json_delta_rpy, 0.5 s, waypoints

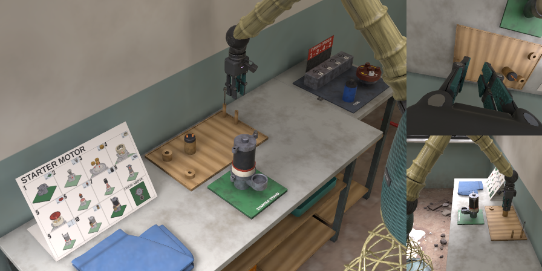R 656 -518 237, -1 1 -100, 73 68 0, 29. Camera 689 1177 1358, 4 -78 -62, -100 -5 0

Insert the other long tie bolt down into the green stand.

{"arm": {"position": {"x": 41.2, "y": -137.4, "z": -29.7}, "rotation": {"roll": -0.1, "pitch": -0.1, "yaw": 1.8}}}
